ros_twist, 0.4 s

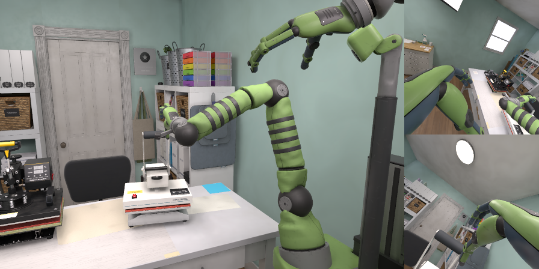R 441 -568 499, -9 -88 -47, 3 -47 88, 71, tips 15 -2 145, 23 84 144, 6 84 143. L 351 23 713, 3 -77 -64, -100 -4 0, 118, tips 15 27 141, 23 -110 144, 6 -110 144. Camera 758 545 681, -38 -90 -18, -92 39 0

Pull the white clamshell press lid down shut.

finished: true
